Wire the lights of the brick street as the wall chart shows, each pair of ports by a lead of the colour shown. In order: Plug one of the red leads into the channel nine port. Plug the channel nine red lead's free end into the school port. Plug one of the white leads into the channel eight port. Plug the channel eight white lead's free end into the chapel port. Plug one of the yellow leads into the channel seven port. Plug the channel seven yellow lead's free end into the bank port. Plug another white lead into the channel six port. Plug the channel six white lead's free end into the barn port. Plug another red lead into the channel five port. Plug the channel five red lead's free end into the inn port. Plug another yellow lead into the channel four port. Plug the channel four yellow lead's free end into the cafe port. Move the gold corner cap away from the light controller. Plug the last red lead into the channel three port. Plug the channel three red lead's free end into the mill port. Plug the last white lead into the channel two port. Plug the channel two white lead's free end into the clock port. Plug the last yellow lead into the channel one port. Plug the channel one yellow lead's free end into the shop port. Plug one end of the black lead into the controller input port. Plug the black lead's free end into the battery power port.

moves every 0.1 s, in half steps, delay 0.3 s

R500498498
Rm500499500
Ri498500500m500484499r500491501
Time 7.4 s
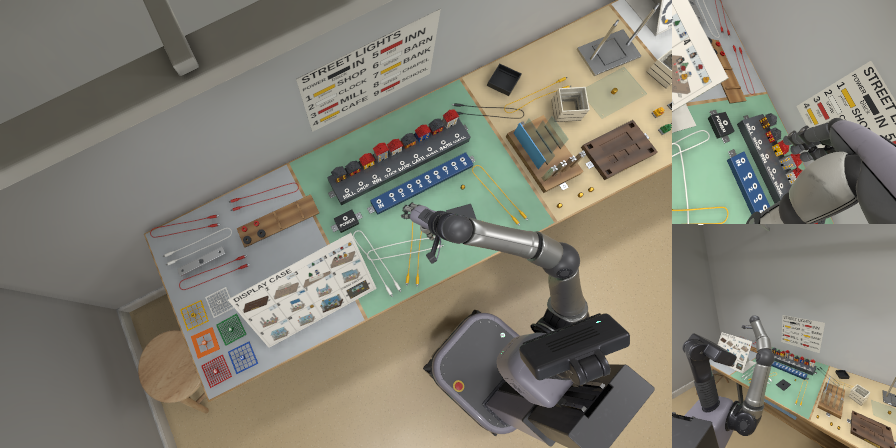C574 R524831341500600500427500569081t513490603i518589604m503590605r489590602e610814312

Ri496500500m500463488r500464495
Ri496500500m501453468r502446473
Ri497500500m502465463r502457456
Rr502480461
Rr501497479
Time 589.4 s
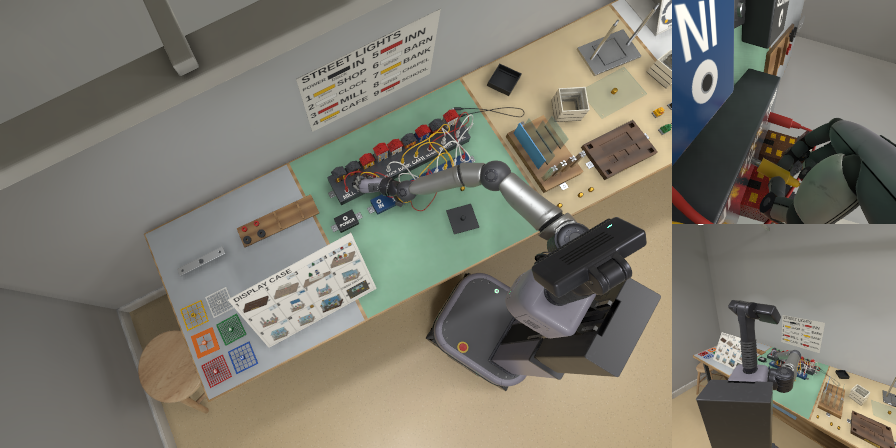C574 R480907407458555572409479464002t514529590i516547591m505538553r492536547e584849383

R500504498
R500506496
R500508492
R501510488
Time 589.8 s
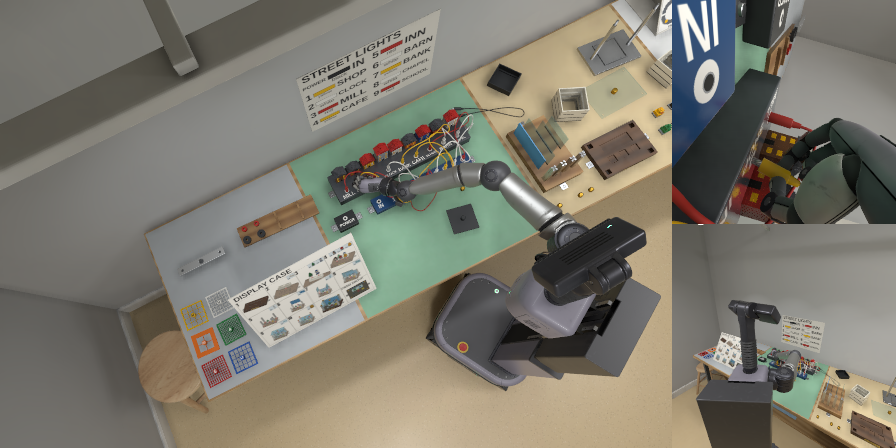C574 R480907407458555572409479464001t514529590i516546591m505538553r492536547e584849383

R501512486500500498500
R501514488
R500518490498500500500t505520487i504480486
R500520494
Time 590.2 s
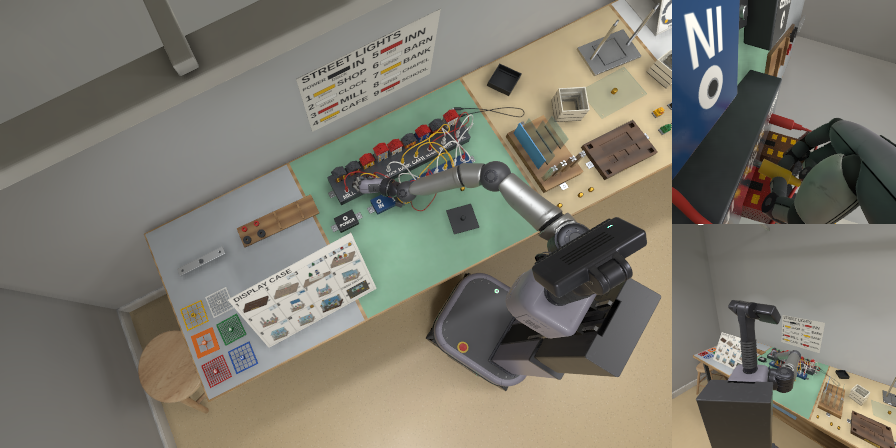C574 R480908407458555572409478464000t513530590i516547591m505538553r492536547e583849383

R500522496498500502500
R502522496498500502500
R502524498498498502500
hold
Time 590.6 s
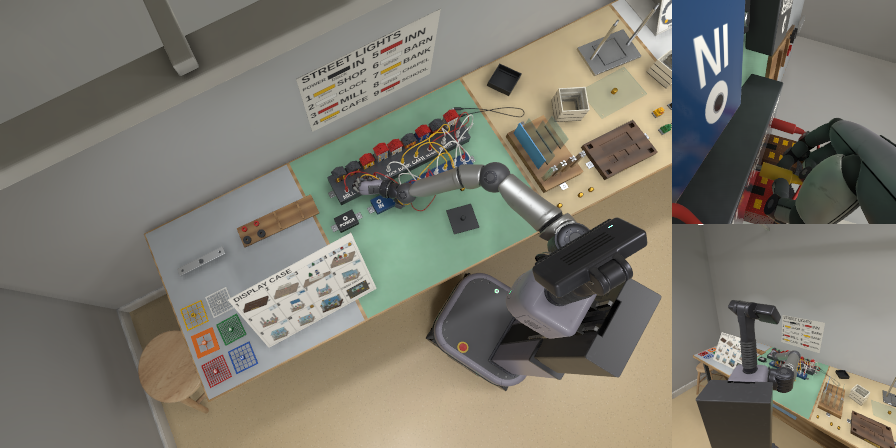C574 R480909406458555572409478464000t511530590i516547591m505538553r492536547e583850382

R502518498e506522500
R502520498498500500500e502518498
Re502514498
hold
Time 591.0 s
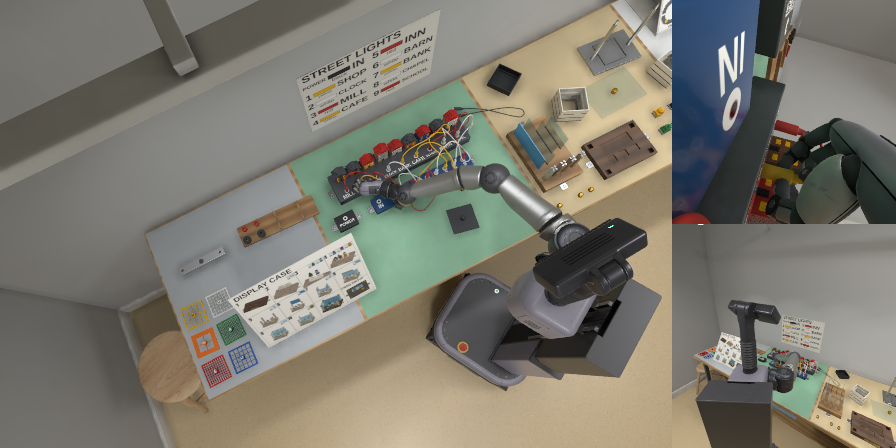C574 R480910406457555572410476464000t510530589i516547591m505538553r492536547e583852382

hold
R502508500
R502500500500500500500
R502496500
R502494500
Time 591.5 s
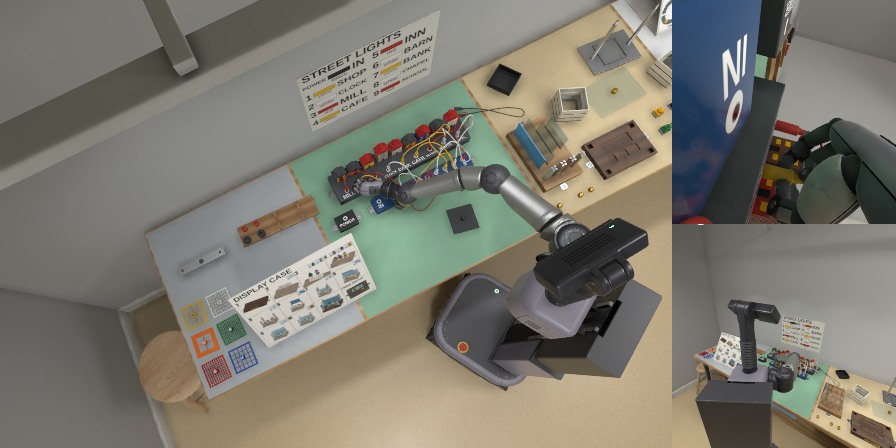C574 R480910406457555572410475465000t509531589i516547591m505538553r492536547e584853382

R502494500t507521487i504479485
R502492500
Rt507519488i504480486
Rt506517490i503483489r500501499
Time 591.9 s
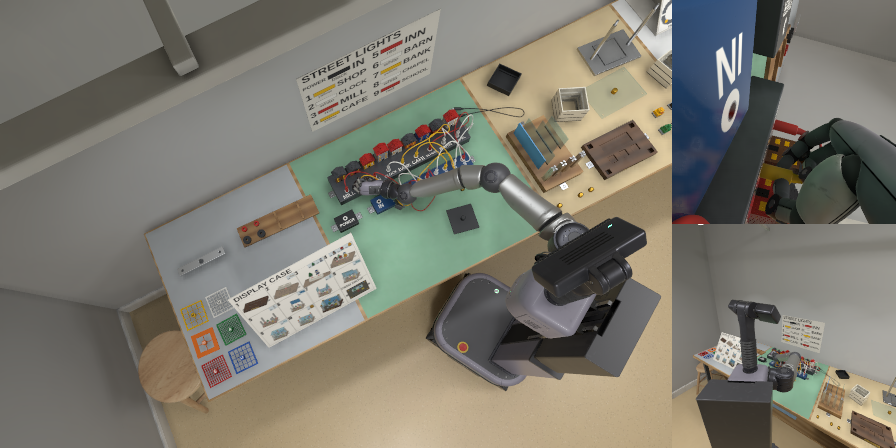C574 R480910406457555571410475465000t510530590i516547591m505538553r492536547e584852383

Rt507519488i504481487
Rt506521486i504480485
Rt507522485i505479484
hold
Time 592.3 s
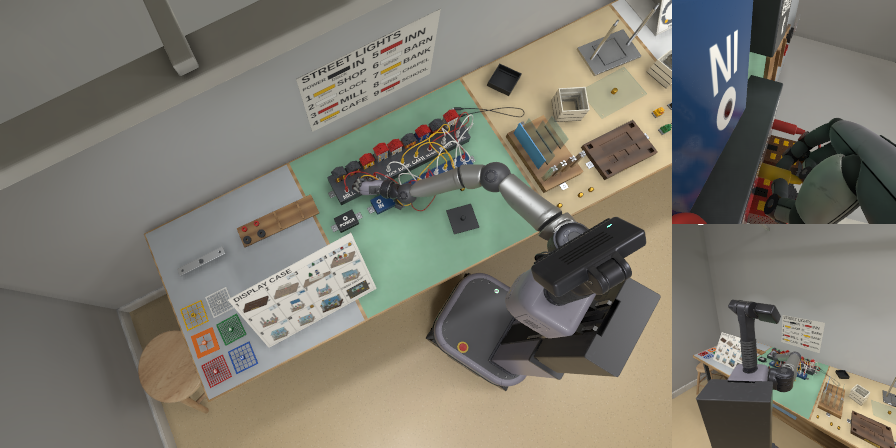C574 R480909406457555572410475465000t511530590i516546592m505538553r492536547e584852383

R502496498t506520487i504481486m500499501r500499501
R502498498t504510494i502492493m500499504r500499504
R502500498t503498500i499505499m500499506r500497506
Rt503494500i499509500m500498507r500499505
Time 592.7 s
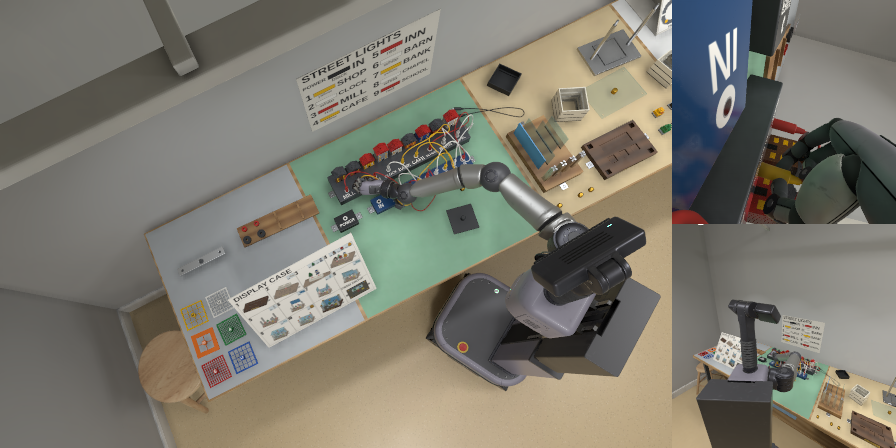C574 R480909406457555572410475465000t511529590i516546592m505538553r492537546e584852383

R502496496t503493500i499510500m500500503r500499505
R502492492t502494500m500500502r500499505
R503482486496498498500t500498500i499502500m500500503r500499505
R507470476494498496500m500500503
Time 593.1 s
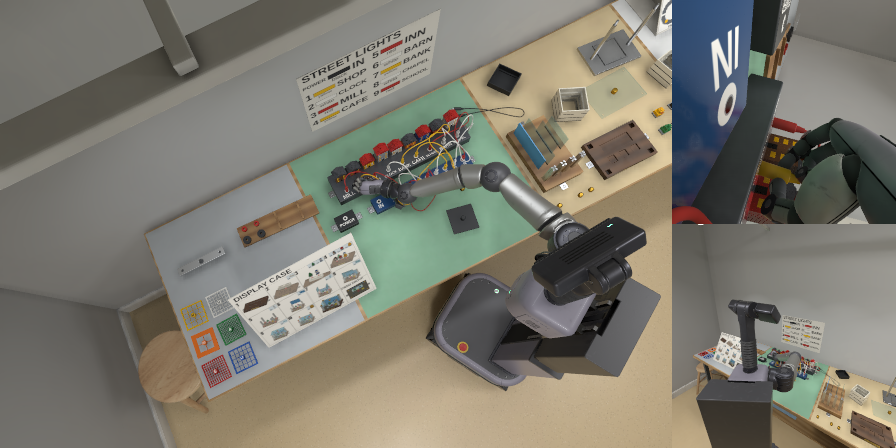C574 R480909406457555572410475465004t513527590i515551591m505537558r492534551e585852383

R512456463488496495500i500499500r500500501
R518440449482494493500i500499500r500500499e521436521
R523426439474494491500
R525416433472492489500
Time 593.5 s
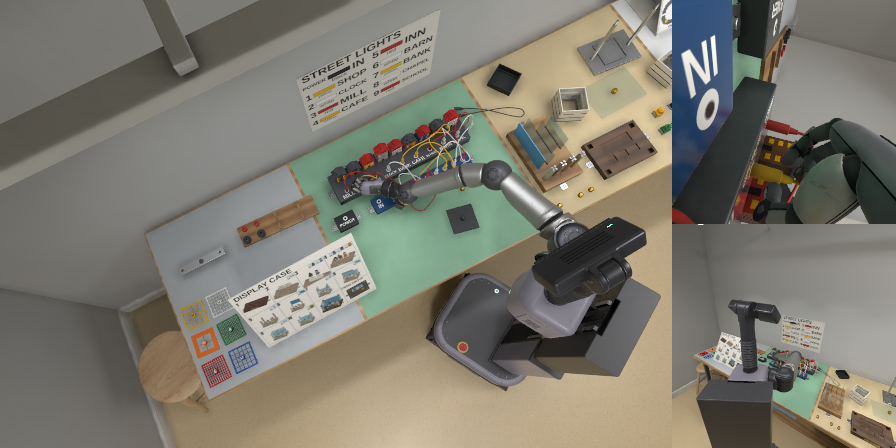C574 R481907405457556571410475465012t515522590i514557591m505536562r492533557e585849384

R523420439474492489500r500500499
R518436453480494491500
R511458470486496493500
R507478484
